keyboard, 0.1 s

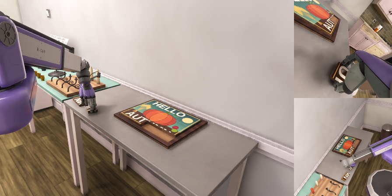R -285 508 1021, 0 100 0, 43 0 -90, 53, tips 15 12 122, 24 80 123, 7 80 123, -9 31 76, -18 32 68. Base. Camera 1258, 1 40 92, 100 -2 0

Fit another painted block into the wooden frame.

> d3 r10 q1 x15 thumb 0 1 1 index 0 -2 1 middle -1 -2 1 ring 0 -1 -2 little 1 1 -2
